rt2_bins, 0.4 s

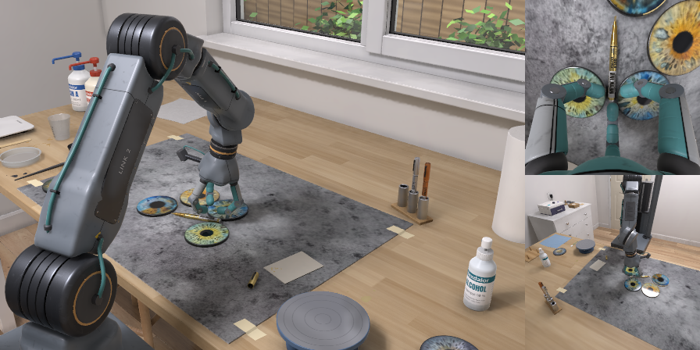R 514 217 31, -10 20 -97, 99 -1 -11, 26, tips 0 -21 133, 18 10 133, -18 11 133. Camera -216 -711 665, 63 65 -42, 72 -70 -1

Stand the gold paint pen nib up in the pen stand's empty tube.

0 120 149 128 111 116 172 209 128 128 128 128 128 128 128 128 128
